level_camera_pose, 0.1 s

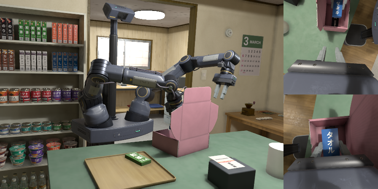R 207 303 1135, 34 90 27, 62 0 -78, 54. L 417 177 1271, -31 91 -26, -63 0 78, 30. Base. Camera 417, 1 14 99, 100 -4 0
R552576534534590527562500422054 L604544568469591474437500578030 B500500500

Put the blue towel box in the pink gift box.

R552580534534590527562500422052
